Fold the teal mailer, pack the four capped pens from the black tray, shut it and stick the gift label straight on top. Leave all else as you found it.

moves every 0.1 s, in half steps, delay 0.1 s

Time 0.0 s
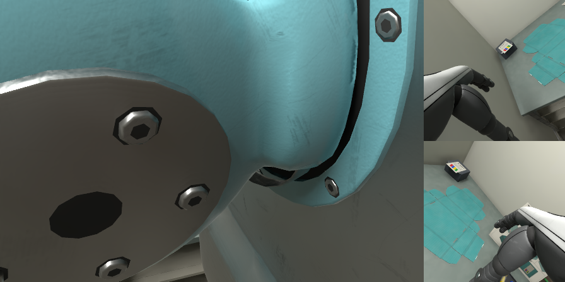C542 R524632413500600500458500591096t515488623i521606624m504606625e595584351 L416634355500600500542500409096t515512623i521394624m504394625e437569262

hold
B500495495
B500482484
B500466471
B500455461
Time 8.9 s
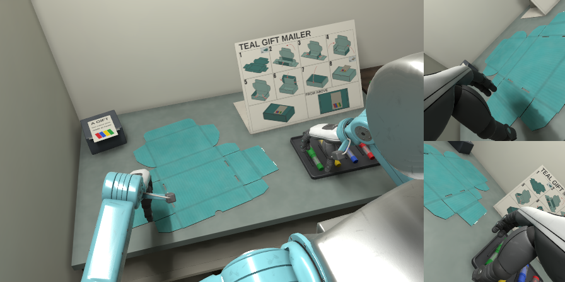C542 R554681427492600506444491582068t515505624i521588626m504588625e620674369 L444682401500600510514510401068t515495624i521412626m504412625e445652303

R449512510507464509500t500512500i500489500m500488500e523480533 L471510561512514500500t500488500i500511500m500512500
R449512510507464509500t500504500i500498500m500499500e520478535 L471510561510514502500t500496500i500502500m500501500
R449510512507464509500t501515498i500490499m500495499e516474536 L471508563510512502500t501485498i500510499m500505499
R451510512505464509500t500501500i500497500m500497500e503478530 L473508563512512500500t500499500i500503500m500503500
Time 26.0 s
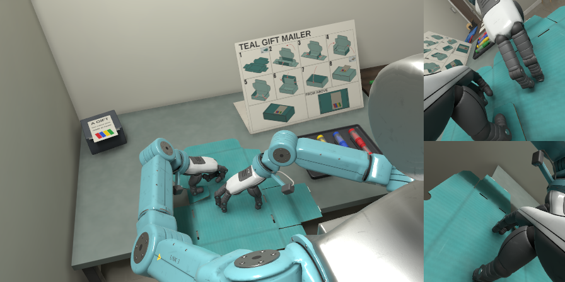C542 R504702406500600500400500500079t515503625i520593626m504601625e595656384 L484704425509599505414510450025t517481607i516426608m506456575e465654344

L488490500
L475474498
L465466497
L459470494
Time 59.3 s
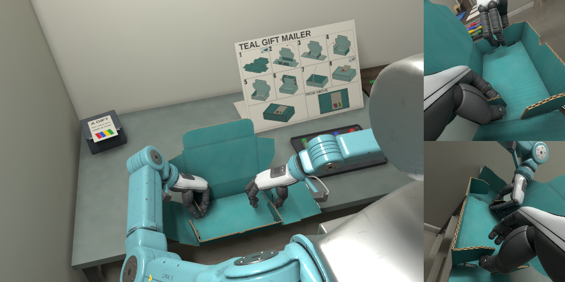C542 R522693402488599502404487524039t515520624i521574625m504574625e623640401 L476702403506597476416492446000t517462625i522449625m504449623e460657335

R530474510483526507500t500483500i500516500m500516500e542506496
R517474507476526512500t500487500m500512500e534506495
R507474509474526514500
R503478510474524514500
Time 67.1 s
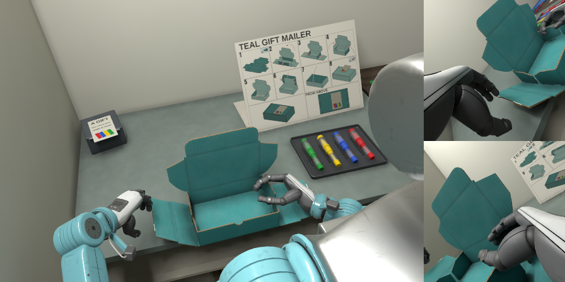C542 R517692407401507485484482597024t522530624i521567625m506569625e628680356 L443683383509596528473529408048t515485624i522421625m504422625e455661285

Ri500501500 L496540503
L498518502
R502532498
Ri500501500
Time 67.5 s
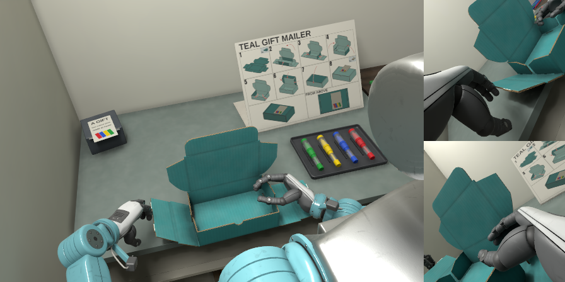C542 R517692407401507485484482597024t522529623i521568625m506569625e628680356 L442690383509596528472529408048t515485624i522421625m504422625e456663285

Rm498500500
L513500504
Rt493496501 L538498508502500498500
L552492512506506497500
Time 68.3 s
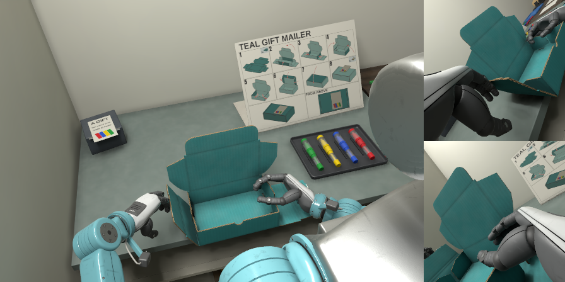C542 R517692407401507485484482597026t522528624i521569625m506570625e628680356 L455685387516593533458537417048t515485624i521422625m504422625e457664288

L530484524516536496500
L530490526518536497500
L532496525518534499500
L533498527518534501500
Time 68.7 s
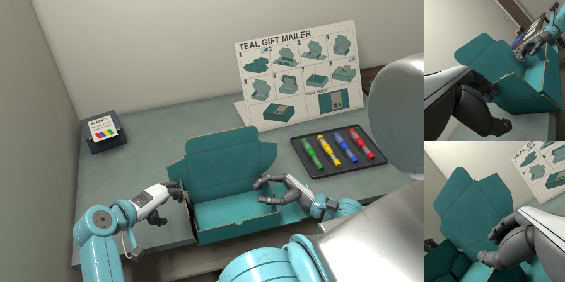C542 R517692407401507485484482597026t522528624i521569625m506570625e628680356 L462682392527588539439547436048t515485624i521422625m504422625e456665296

L533500529517534504500i501500501
L533506529517532505500i501499501
L531514530520530509500
L527520530520528513500i500496500
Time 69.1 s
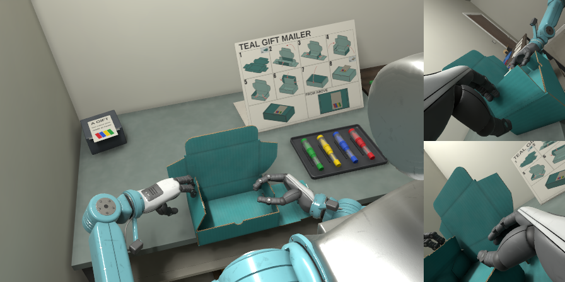C542 R517692407401507485484482597026t522528624i521569625m506570625e628680356 L469682398533584543424551459047t515485624i521425626m504422625e457666306

L525526531519526519500i500495500
L523530529516524524500i500495500
L518532526514520528500
L511530521513512532500
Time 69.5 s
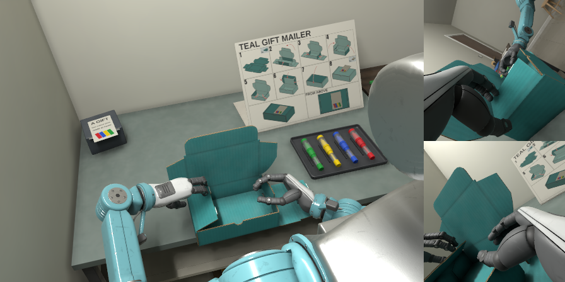C542 R517692407401507485484482597026t522528624i521569625m506570625e628680356 L474687404527583548411541480049t515485624i521420626m504422625e459666313

L509530517512508537500
L504528514512502537500
L497526509512496537500i500501500
L499522504511494533500i500505500m500505500
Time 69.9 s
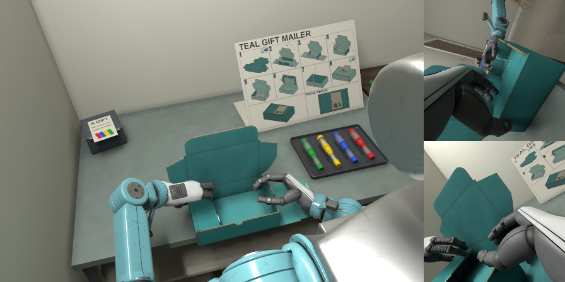C542 R517692407401507485484482597026t522528624i521569625m506570625e628680356 L474693406507583555403518484050t515485624i521418626m504422625e459666311

L503518504508494525500i500505500
L502516502507494517500i500499500m500505500
L498516500506494511500i500498500m500505500
L496518499505494509500m500505500
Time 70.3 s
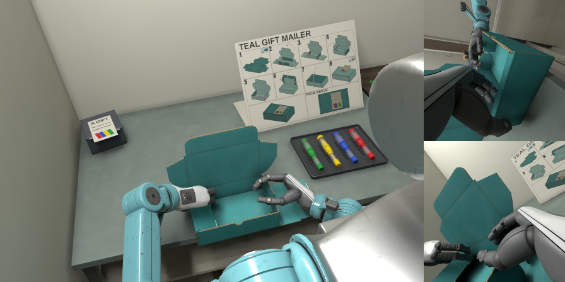C542 R517692407401507485484482597026t522528624i521569625m506570625e628680356 L474695406493580560402505481047t515485624i521419626m504428625e460668307

L496518499507494509500m500505500
L494518499507494509500t501493499i500504499m500502499
L494516499509496507500
L492514499513498504500i500504500
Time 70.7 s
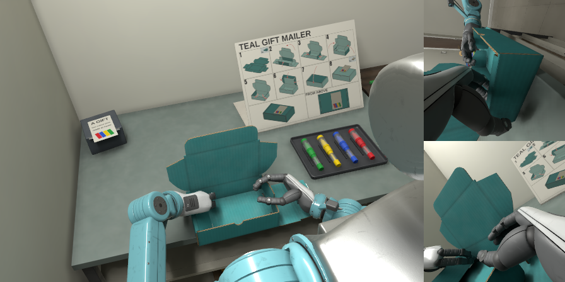C542 R517692407401507485484482597026t522528624i521569625m506570625e628680356 L473698406486575565403500478039t516480624i521421625m504431625e462669303

L491514497513498504500
L492510499513498504500t500496500i500504500m501503500
L492508499513500504500
L492506499514500502500i500504500m500504500
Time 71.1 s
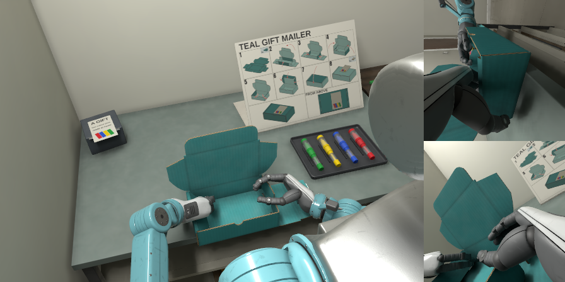C542 R517692407401507485484482597026t522528624i521569625m506570625e628680356 L472699405483568572403500477034t516476624i521424625m504431625e464671298

L492504499514500502500t500497500i500504500m500505500
L492502501513500504500t500496499i500505499m500505499
L494500501510500502500t500494499i500506499m500506498
L496500501508498501500t500494499i500506499m500506498
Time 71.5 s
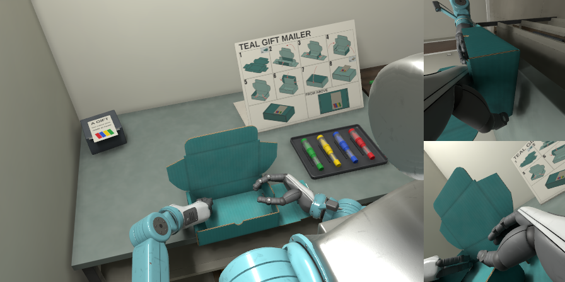C542 R517692407401507485484482597026t522528624i521569625m506570625e628680356 L471699405482560578403500477026t516472623i521427625m504433625e465672295

L496502503504498501500t500494499i500506499m500506498
R502528500 L496502503t500495499i500506499m500506499
R502524500 Lt500494499i500506499m500506499
R502518502 L498500502t500493498i500506499m500506498
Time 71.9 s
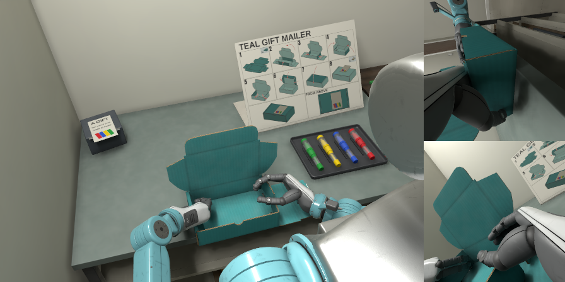C542 R517691407401507485484482597027t522528624i521569625m506570625e628680356 L471699405481559579403499477017t516467622i521433624m504437625e466672294

R500512502 Lt500492498i500506499m501507498
R501508504 Lt501491498i500506499m501507498
R501504504 L500500502t501490497m500507498
R500502502 Lt501489496i499504499m500507498
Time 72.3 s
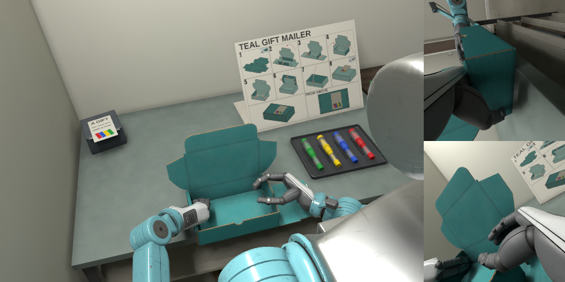C542 R517691408401508485484483597029t517525625i521569625m505570625e628680356 L471699405481559579403499476010t516464622i521438623m504441624e466672294

Lt501487496i499504499m500508498
L502500500i500506499
L502500500t502487496i500506499m500508497
Lt502485495i500506499m500509497
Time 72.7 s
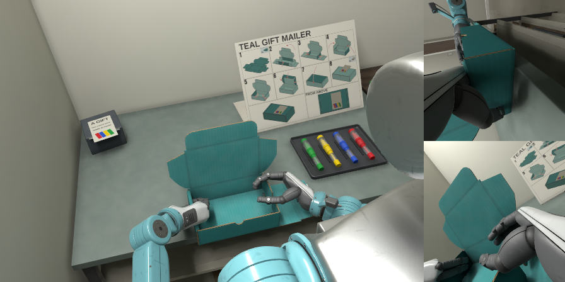C542 R517690408401507485484484597029t516526624i521569625m505570625e628680356 L471699405481559579403499477005t515462622i521442623m504442625e466672294

Lt503483494i500507498m500510496
Lt503482493i500508497m501511496
L500500502t503480492i500509497m501512495
Lt503478491i499510496
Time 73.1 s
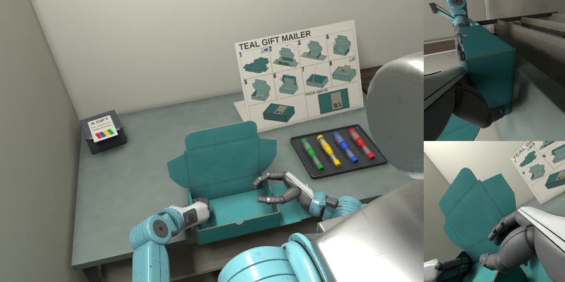C542 R517690408401507485484484597029t516526624i521569625m505570625e628680356 L471699405481559579403499477004t516462623i521443623m504443626e466672294

L500500500t503477490i499510496m500513494
R500506500 L500500500
Lt504476489i500511495
Lt504475488i500512495m502514493
Lt505474488
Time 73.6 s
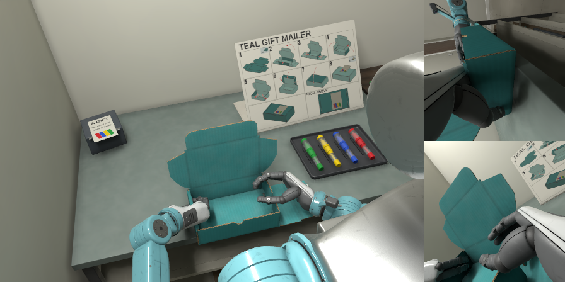C542 R517690408401507485484484597029t516526624i521569625m505570625e628680357 L471699405481559579403499477003t516462623i522444623m503443626e466672294

Lt505473487i499513494
L500500500
L502498498
hold
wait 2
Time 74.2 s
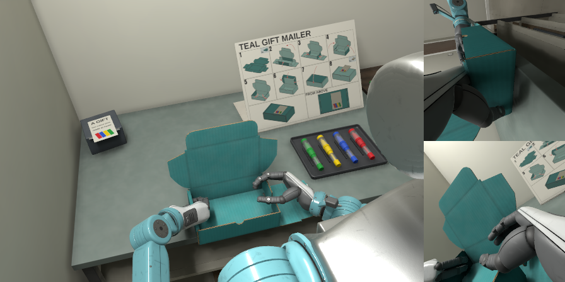C542 R517690408401507485484484597029t516526624i521569625m505570625e628680357 L471698405481559579403499477003t516462623i522444623m503443626e465672294

L500504500t504477490i499510496m502513494
L500510500t503481492i499508497m502512494
L500514500t503483494i499507498m501511495
L500514500t503485494i499506498
L500520500t503486495i499505498m500510496
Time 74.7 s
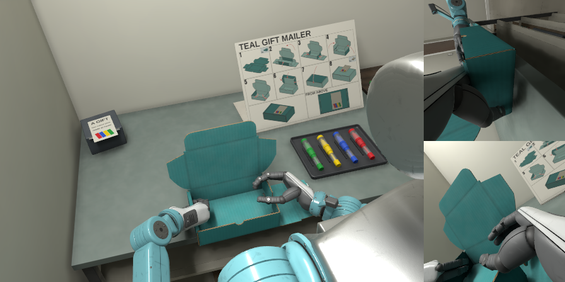C542 R517690408401507485484484597029t516526624i521569625m505570625e628680357 L471699405481558579403500477004t516462623i521443624m504444626e466672294

L500524502i499504498
L500526502t504487496
L500528502t502487496i500504499m502508497
hold
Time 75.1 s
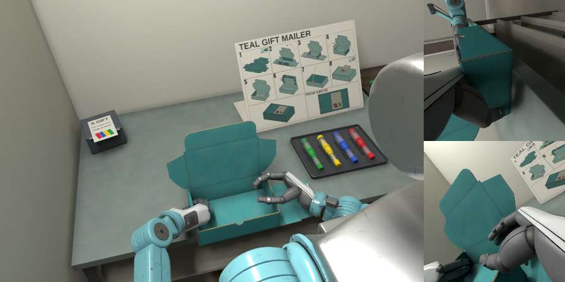C542 R517690408401507485484484597029t516526624i521569625m504570625e628680357 L471700405481558579403500476004t514463623i520444623m503444626e466672294

L498524500t503487496
L498522500500502500500
Li500503499
hold
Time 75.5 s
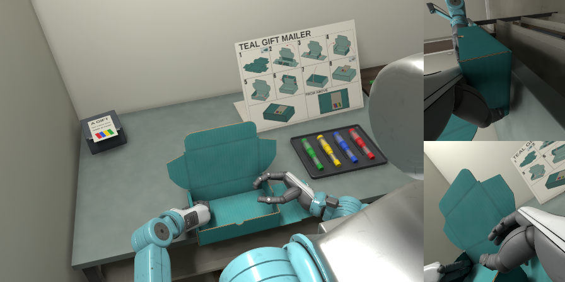C542 R517690408401507485484484597029t516526624i521569625m504570625e628680357 L471701405481559578403500476005t513464623i520444623m505444626e466672294

hold
L498526502
R500504500 L498528502500502500500t504486495
R502490502t499498500i500501500m500501500 L498524502491504497500i500504498m500508496
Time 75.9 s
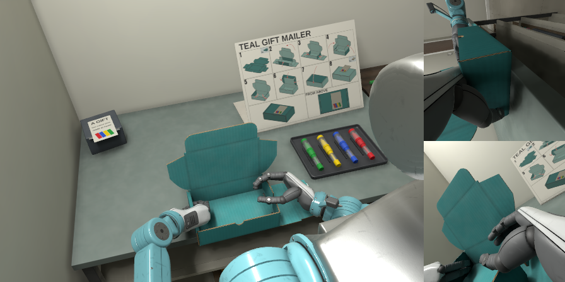C542 R517690408401507485484484597028t516526624i521569625m504569625e628680357 L471701405481559578403500476005t513464623i520444623m505444626e466672294

R507474503500500498500t499497500i500502500 L498522502481506497500t504485495
R513468504504498489500t500491500i500508500m500507500 L499520504475504496500
R520474501509498478500t500491500i500509500m500508500 L499520504473502494500
R524480500514498470500 L499518504473500494500
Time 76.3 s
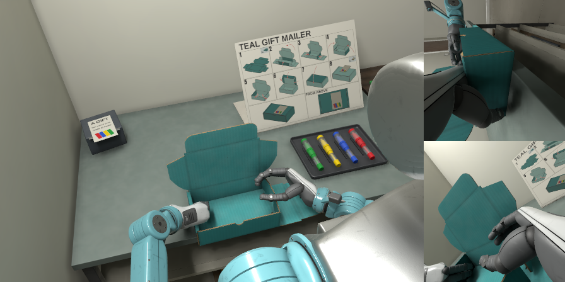C542 R520686408402513484482483597039t515520624i521574625m504574625e633679357 L471702405484570570402500478004t511464623i520444623m504445625e462670300

R526484498515496467500 L498520502475500494500
R528486500515496465500 L498520500481500497500
R528488500515496465500 L498522500
R526488498515496465500
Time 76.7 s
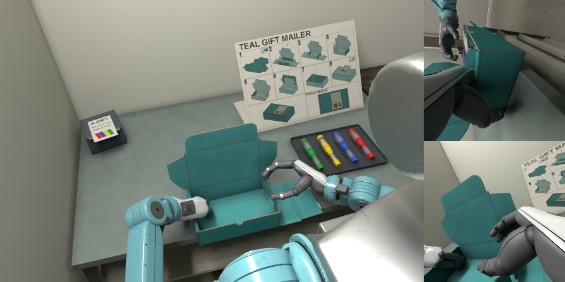C542 R526683408408538485476478594048t515516624i521579625m504578625e641676361 L471702405486578561402500478004t512464623i520444623m504445625e460668304

R526490496515498465500
R526494496515498465500
R525496494515496467500
R527500492520496471500e524480525
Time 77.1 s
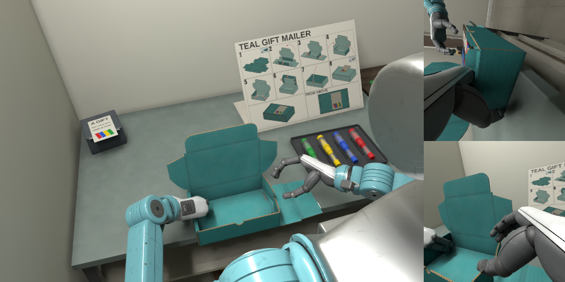C542 R532682407421561490468474591048t515516624i521579625m504578625e646672366 L471702405486578561402500478004t512464623i520444623m504445625e460668304

R529504490526494474500e526484514
R529508490529494475500e525488504
R526510488527494476500
R526512486527494476500
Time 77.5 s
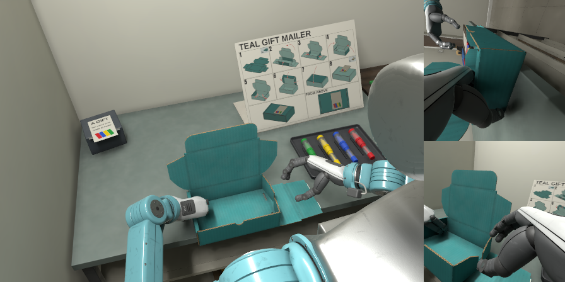C542 R539683404434575500459464584048t515516624i521579625m504578625e651669367 L471702405486578561402500478004t512464623i520444622m504445625e460668304

R526516486529494475500
R524518486529494475500
R524522486529494475500
R528528486529498479500
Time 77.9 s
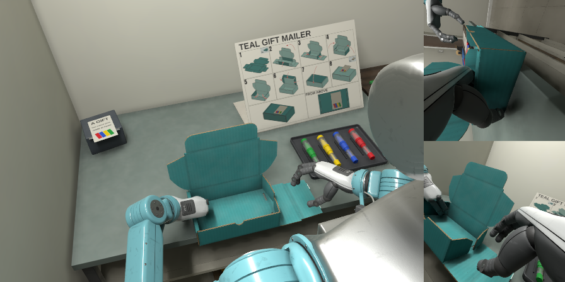C542 R546687402448584514448456573048t515516624i521579625m504578625e655668365 L471702405486578561402500478004t512464623i520444622m504445625e460668304

R532538485532504483500
R534548485532508485500
R532550487530508487500
R519532491521504493500
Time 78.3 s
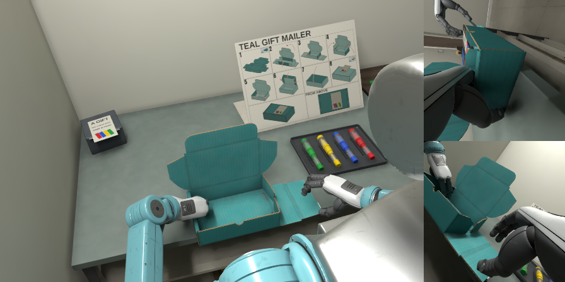C542 R553695399460584535444447564048t515516624i521579625m504578625e659672353 L471702405486578561402500478004t512464623i520444622m504445625e460668304

R506514499
hold
hold
hold
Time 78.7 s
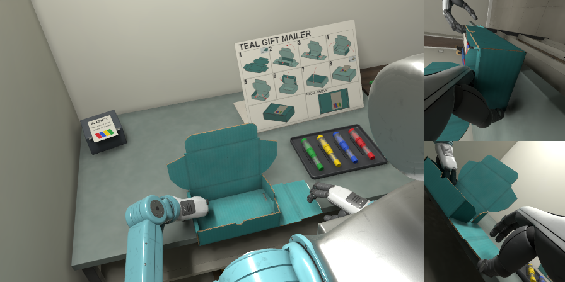C542 R555698398462583541444444561048t515516624i521579625m504578625e659672351 L471702405486578561402500478004t512464623i520444622m504445625e460668304

hold
R498500500
hold
R500500500
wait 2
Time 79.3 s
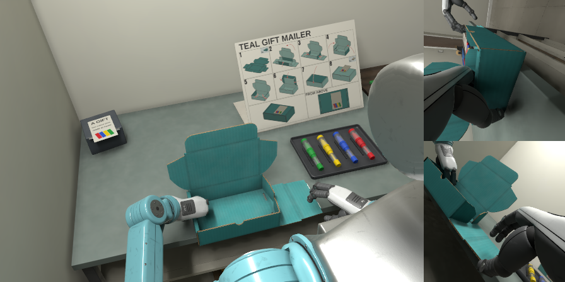C542 R555698398462583541444444561048t515516624i521579625m504578625e660672351 L471702405486578561402500478004t512464623i520444622m504445625e460668304

hold
R493518505502484502500
R487534508503472504500
R488532512503474504500
R486520516502482502500
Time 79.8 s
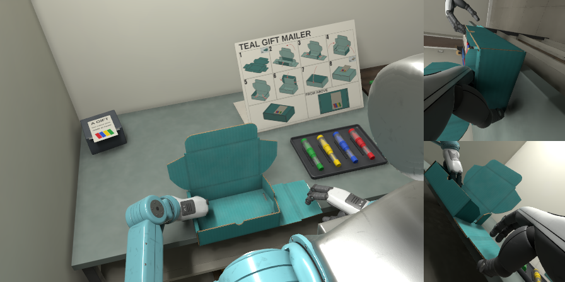C542 R553702399456581537438442553048t515516624i521579625m504578625e661670354 L471702405486578561402500478004t512464623i520444622m504445625e460668304

R482508525e489492532
R479502534
R484500525
R492494511498498500500
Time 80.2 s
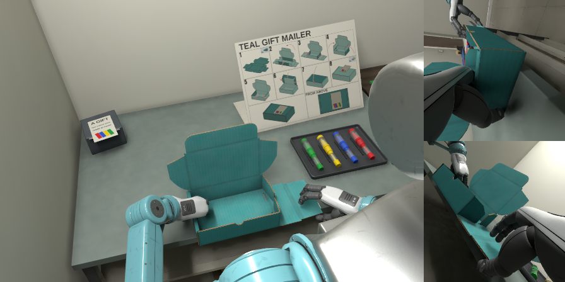C542 R550703404453581536435441548048t515515624i521579625m504578625e658669360 L471702405486578561402500478004t512464623i520444622m504445625e460668304

R493464505497494496500
R487432506495488493500
R473420506492480489500
R458422504492476487500
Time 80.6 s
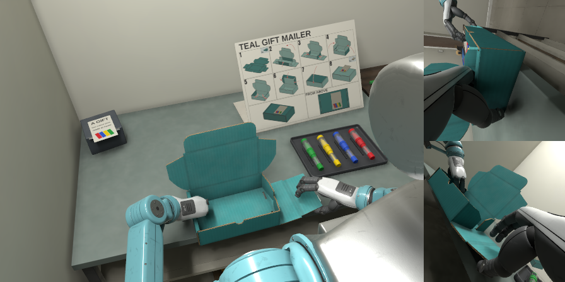C542 R548694405454583531431444546049t515514624i521579625m504578625e659661373 L471702405486578561402500478004t512464623i520444623m504445625e460668304

R444428503494476487500
R431436500494476489500
R421450498495478491500t500503500e427448578
R415464497495482491500
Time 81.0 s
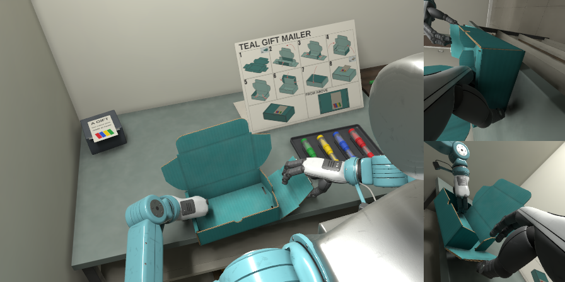C542 R536680404457588520419453535050t515513624i521579625m504578625e647649391 L471702405486578561403500478005t513464624i520444622m504446625e460668304

R415476497495488491500
R424486495495494491500t501504499
R459492498
R501496504500502498500t501503500
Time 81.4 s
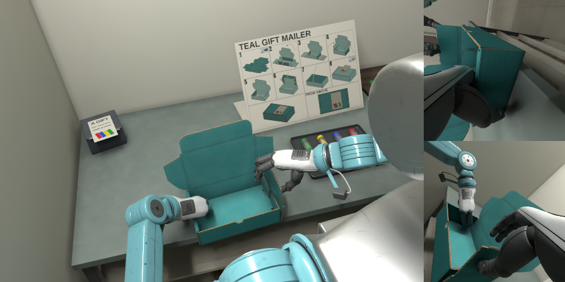C542 R520675402462591513414459530048t515515624i521579625m504578625e632645398 L471702405486578561402500478004t512464623i520444622m504445625e460668304

R550492512500510498500
R584490518497518494500
R598498521495524493500
R599510523495530491500e578490478
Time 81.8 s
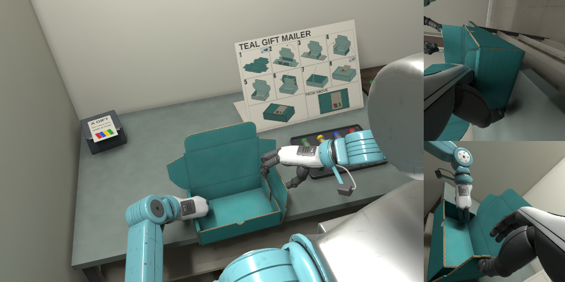C542 R532673405465593516416462538047t515517624i521579625m504578625e644644395 L471702405486578561402500478004t512464623i520444622m504445625e460668304

R597518526495534491500t500499500
R591526525495534491500t500498500
R570538520495530493500
R545548513497526494500
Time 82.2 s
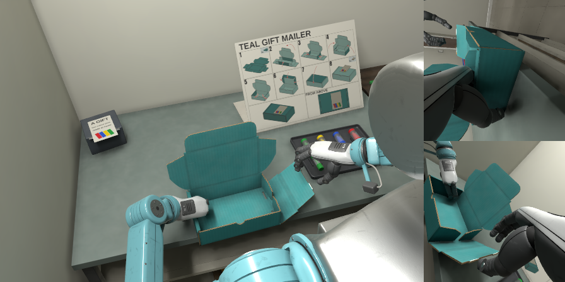C542 R553677410475595519425469559047t515516624i521579625m504578625e657644389 L471702405486578561402500478004t512464623i520444622m504445625e460668304

R521560505497522496500
R504562501500518498500
R498542500500512500500e490524489
hold
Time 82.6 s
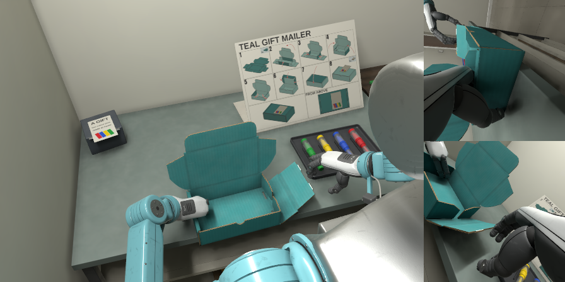C542 R557689411480596521434471569048t515516624i521579625m504578625e657651385 L471702405486578561402500478004t512464623i520444622m504445625e460668304

R498502502
hold
hold
R471498498500498500500
R447494496502494502500
